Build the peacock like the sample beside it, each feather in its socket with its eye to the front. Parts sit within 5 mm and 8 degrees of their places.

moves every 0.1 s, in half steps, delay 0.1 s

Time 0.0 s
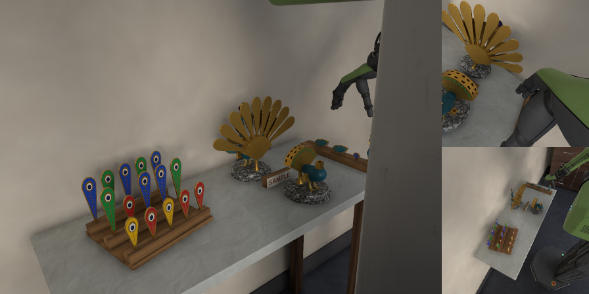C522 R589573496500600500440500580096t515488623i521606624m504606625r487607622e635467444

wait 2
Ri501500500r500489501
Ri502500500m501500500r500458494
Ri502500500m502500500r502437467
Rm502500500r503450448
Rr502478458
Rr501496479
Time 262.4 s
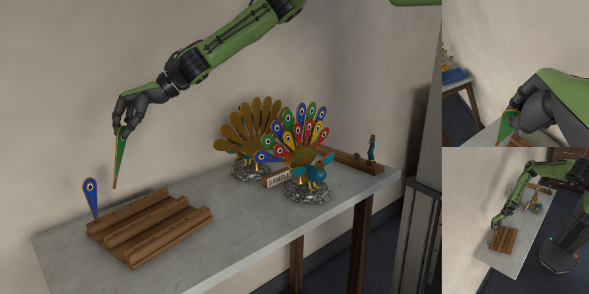C522 R438560439467577445407486535000t515541624i524555625m507555626r490537560e536495486

R491474492487482505500
R492480494492488503500
R494488498
R498496499497498501500
R500500500
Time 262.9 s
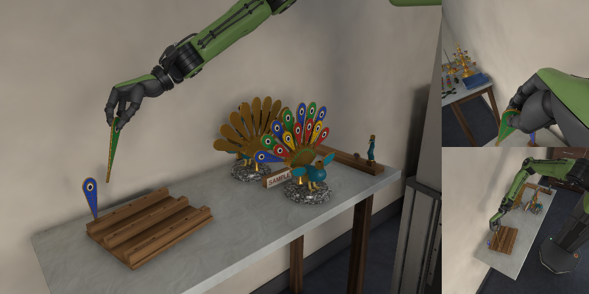C522 R437556438471572436405486527000t515541624i524555625m507555626r490537560e534492487

hold
B499500499
B494500493
B484500481
B471501467
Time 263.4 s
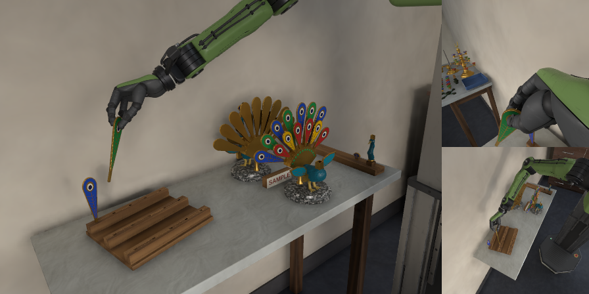C522 R442556444469572437406486530000t515541624i524555625m507555626r490537560e539492489

R510496507 B459502454
R512496507 B449502444
B442503436
B436504428
R501498498 B433505423
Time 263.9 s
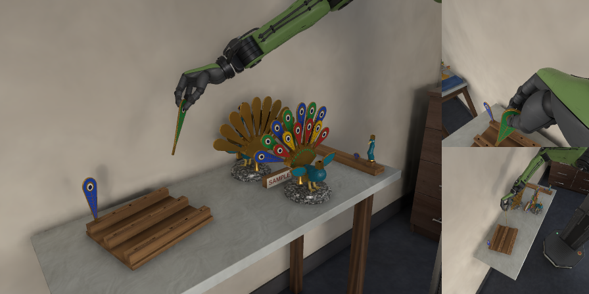C522 R483556481457571444414486548000t515541624i524555625m507555626r490537560e589492505

B432505423
B433505425
B436504430
B442504436
R495500496501502498500 B451503445
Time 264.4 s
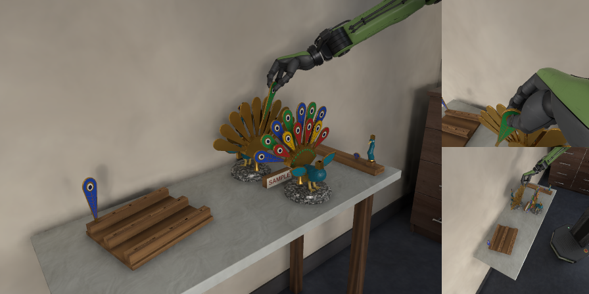C522 R547556515444571458429486569000t515541624i524555625m507555626r490537560e655492510

B461502456
R493500497 B472501470
R490502498 B484501482
R490502498
R490502498500498500500
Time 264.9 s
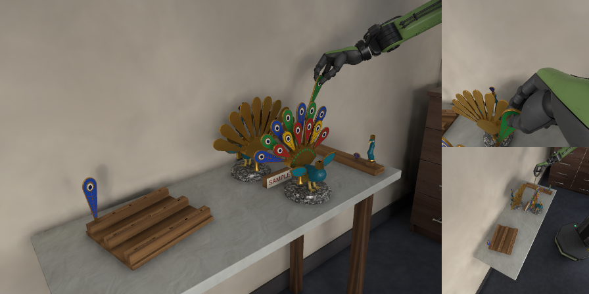C522 R573556523440571464437486577000t515541624i524555625m507555626r490537560e680492508

hold
hold
hold
hold
hold
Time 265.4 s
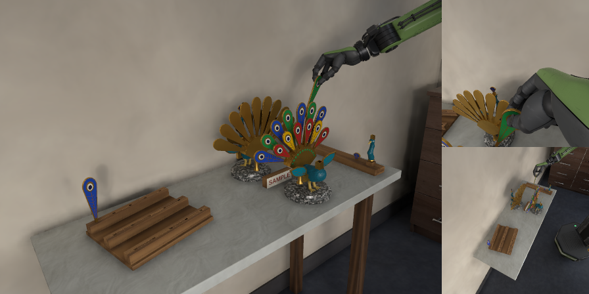C522 R572556523440571464437486576000t515541624i524555625m507555626r490537560e680492508

hold
hold
hold
R507510499495502502500
R514524497489502506500
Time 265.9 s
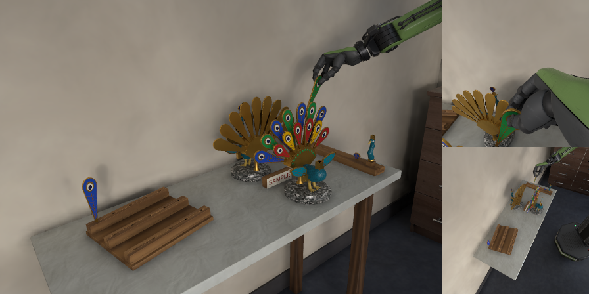C522 R572556523439571463437486577000t515541624i524555625m507555626r490537560e680493507

R524544495482504512500
R532558492476504516500
R538570482472506518500
R538572473472506520500
R527562468480508515500
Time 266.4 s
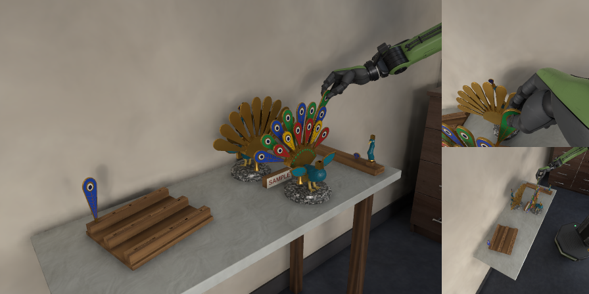C522 R580571519429552453442495581000t515541624i524555625m507555626r490537560e684510496

R511546470489508510500
R497530477496506505500
R492520483499504502500
R493508491
hold
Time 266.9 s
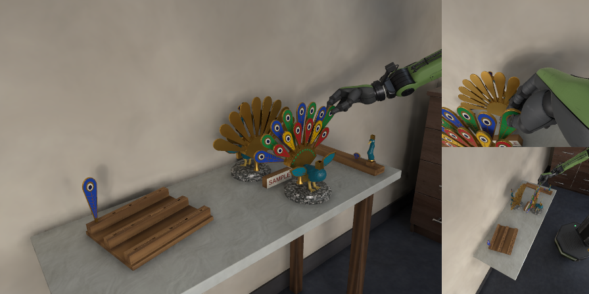C522 R580578513425546453446496584000t515541624i524555625m507555626r490537560e684519488

hold
R500500500500500500500
hold
R498504499
R497508497500502500500
R494510493
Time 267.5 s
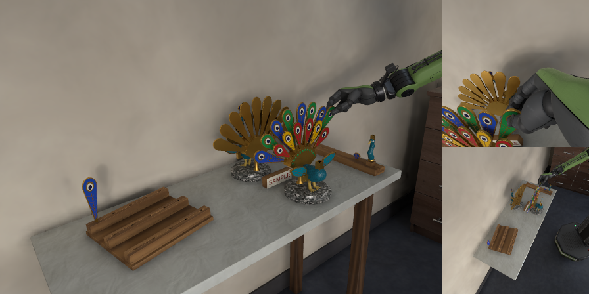C522 R580579513424546454446496584000t515541624i524555625m507555626r490537560e684520487

R495508491499502502500
R496504494
R497502497502500501500
R498500499
hold
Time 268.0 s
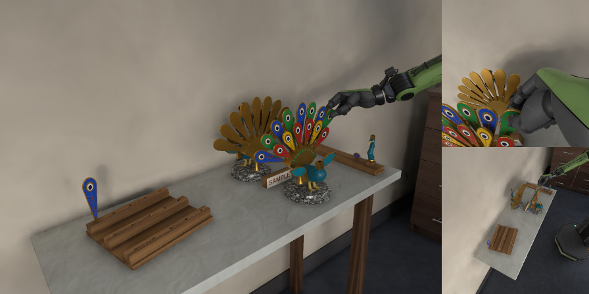C522 R579580512423546455447495585000t515541624i524555625m507555626r490537560e683521486

hold
R497504497500502500500
R493508491499502502500
R491510490499504502500
R491510490
hold
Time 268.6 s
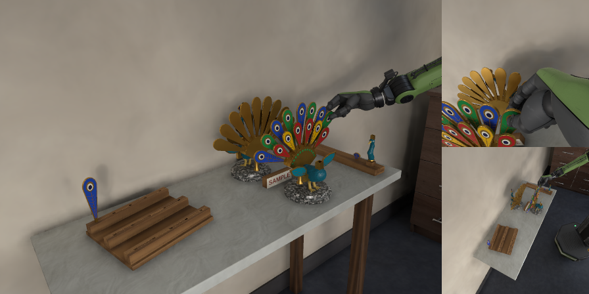C522 R578582511422545456449495586000t515541624i524555625m507555626r490537560e682524483

hold
R500500500
hold
Rt501508497i499496498m500497498r500499501
R498498499t500503499i500499499m500499499r500499500
Rt500499500i500501500m500501500r500501500
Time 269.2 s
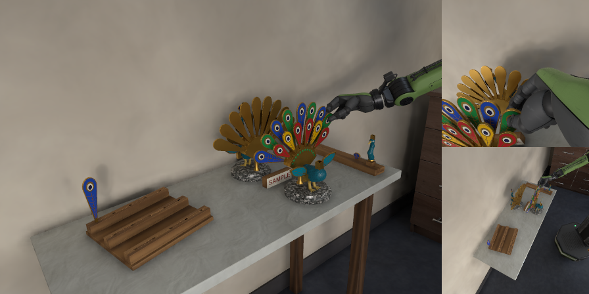C522 R578583510422545456449495586000t515540624i524556625m507556625r490537561e682524483

R498498499t500498500i500502500m500502500r500501499
Rt500497500i500503500m500503500
Rt500496500i500504500m500504500
R502498501t500493500i500506500m500506500r500501503
R508490506500498500500t500494500i500504500r500502504
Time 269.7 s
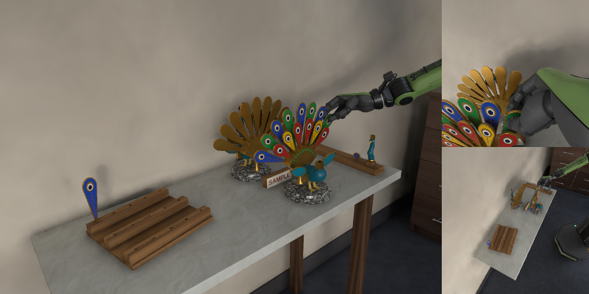C522 R577582510422545456449495586011t515535624i524561625m507561626r490538560e682524483

R517480512499494497500r500502504
R524468519498490495500m499500500r500501503
R526464525499490493500r500501502
R511468524505496485500
R494478524512506477500
